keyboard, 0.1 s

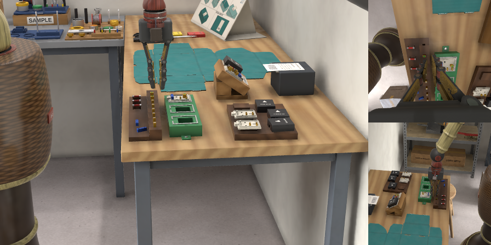R -82 524 1683, 1 100 0, 100 -1 8, 13. Base. Camera 603, 0 36 93, 100 1 0

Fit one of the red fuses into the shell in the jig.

> a15 f2 w7 z18
